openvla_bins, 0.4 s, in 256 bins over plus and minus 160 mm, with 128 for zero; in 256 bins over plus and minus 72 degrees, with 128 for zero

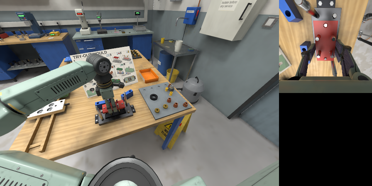R -156 69 524, 0 73 68, 33 65 -69, 58. Base. Camera 495, 0 -74 -68

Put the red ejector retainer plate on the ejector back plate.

128 144 143 128 128 128 103 128 128 128
